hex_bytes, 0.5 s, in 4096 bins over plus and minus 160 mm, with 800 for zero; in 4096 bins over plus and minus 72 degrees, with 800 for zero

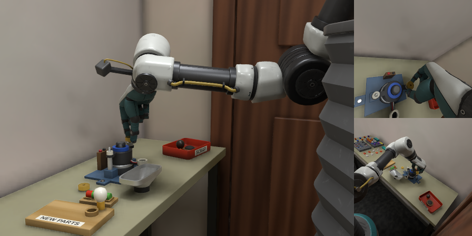R -112 202 851, 0 100 0, -44 0 90, 9, tips 15 29 124, 16 62 125, 7 45 62, -10 43 56, -22 42 51. Base. Camera 284, 0 18 98, 100 0 0

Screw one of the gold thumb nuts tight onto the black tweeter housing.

80580780B8027FF7F9D8E7CF73382C7E78AE827800800800800800800800800800800800800
